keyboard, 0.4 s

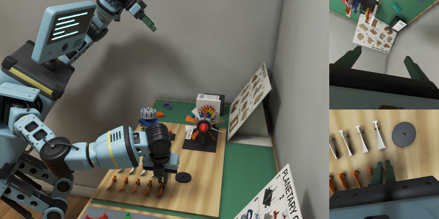R 4 664 946, 7 94 34, 98 -1 -20, 8. L -51 236 1483, 70 71 8, -11 0 99, 110. Base. Camera 1503, 1 39 92, 100 -2 0

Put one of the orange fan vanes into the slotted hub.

R> r18 w2 x8
